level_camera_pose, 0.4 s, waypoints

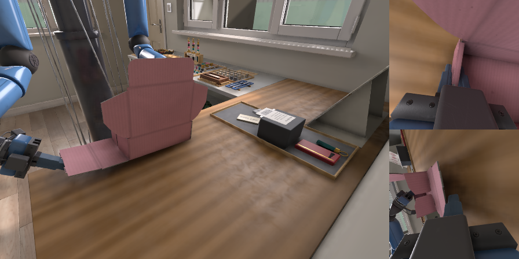R -362 367 403, 78 57 28, -45 81 -38, 0. L -47 367 615, 26 84 -47, -77 -11 -63, 13. Base. Camera 1158, 0 53 85, 100 0 0
R410592351578557528455581462000 L488592404526584453423489437013 B500500500

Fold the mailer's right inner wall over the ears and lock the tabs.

R413585352578556528455581462000 L487592403533585458422499437000
